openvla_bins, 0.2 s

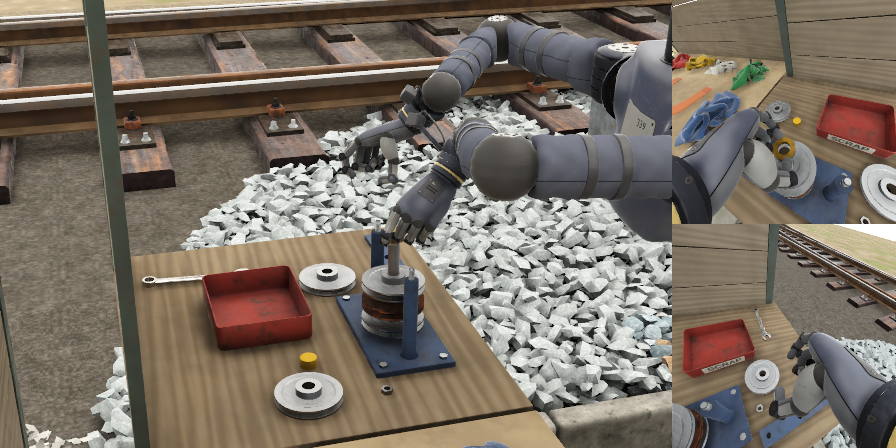R 56 -77 1881, -21 98 4, -87 -21 46, 30, tips 16 16 107, 16 78 107, 6 43 74, -10 40 66, -22 39 60. L 96 28 1701, -37 72 58, 50 -37 78, 19, tips 17 -23 107, 17 -69 108, 6 -45 63, -10 -43 56, -22 -42 51. Base. Camera 929, -1 -91 -42

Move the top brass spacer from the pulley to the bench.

128 128 128 128 128 128 81 128 128 128 128 128 128 128 128 128 128 128 128 128 128 128 129 129 122 128 130 129 10 128 128 128 128 128 128 128 128 128 128 128 128 128 128 128 128 128 128
